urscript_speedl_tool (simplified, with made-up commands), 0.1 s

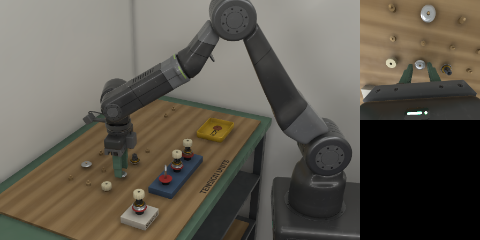R -163 743 1153, 0 100 0, 22 0 98, 38. Camera 780, 0 46 89, 100 0 0

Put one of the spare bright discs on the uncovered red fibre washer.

speedl(in_tool([-0.001, 0.000, 0.015, 0.00, 0.00, 0.00]), a=5)
rq_move(167)
